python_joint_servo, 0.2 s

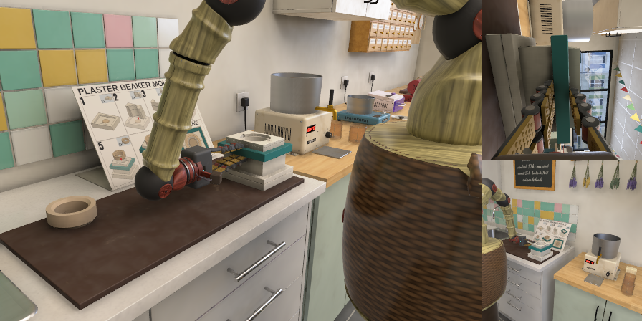R joints -17 55 44 61 -63 99 73, 533 -98 103, -18 -98 1, 0 1 100, 21. Torso joints 411. Camera 62 736 403, 46 -83 -32, -87 -49 2
arm.servo_j([-0.304, 0.968, 0.772, 1.061, -1.107, 1.734, 1.271])
arm.gripper.move(0.021)
torso.move(0.411)

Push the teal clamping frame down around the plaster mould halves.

arm.servo_j([-0.305, 0.958, 0.775, 1.067, -1.103, 1.724, 1.273])
arm.gripper.move(0.061)
